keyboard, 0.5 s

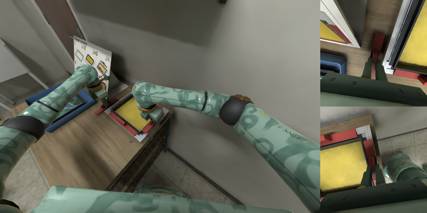R -33 461 292, 10 99 11, 79 -1 -61, 11. L -330 489 422, 0 100 0, 78 0 -62, 11. Base. Camera 523, 0 77 63, 100 0 0

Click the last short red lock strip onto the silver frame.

R> x11 L> d2 r20 s1 x11
